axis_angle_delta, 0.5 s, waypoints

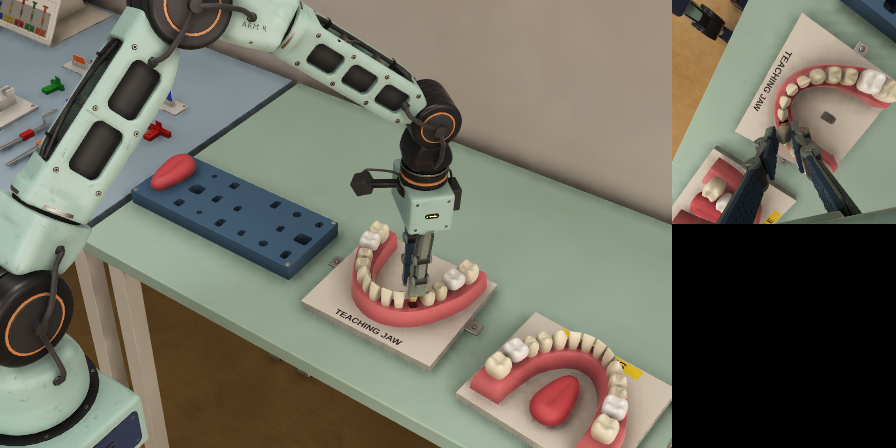R 532 -209 100, 0 0 -100, 68 74 0, 19. Base. Camera -326 -671 1002, 63 44 -64, 58 -81 1

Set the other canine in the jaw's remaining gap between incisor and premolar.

position: 0.1 0.0 -0.5; rotation: -0.33 -0.86 -0.39 0.2; gripper: 0.0
base: 0.0 0.0 0.0
